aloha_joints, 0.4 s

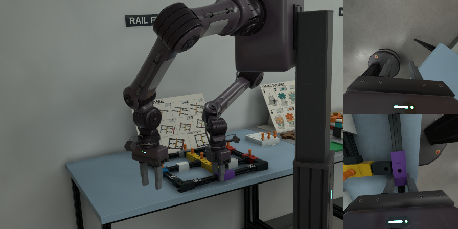R joints 29 23 -86 86 -54 -51 76, 258 -33 17, -1 0 -100, -84 55 1, 30. L joints 57 85 -99 111 -50 -17 10, 299 396 151, 0 0 -100, 98 -17 0, 44. Torso joints 900. Base. Camera -315 1323 602, 48 -85 -21, -87 -48 -6
[0.994, 1.477, -1.729, 1.934, -0.881, -0.291, 0.183, 0.40, 0.504, 0.397, -1.499, 1.497, -0.949, -0.893, 1.334, 0.28, 0.900, 0.000, 0.000, 0.000]

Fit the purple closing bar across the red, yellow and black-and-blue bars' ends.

[0.995, 1.478, -1.728, 1.937, -0.883, -0.292, 0.185, 0.40, 0.502, 0.413, -1.506, 1.502, -0.933, -0.893, 1.326, 0.26, 0.899, 0.000, 0.000, 0.000]
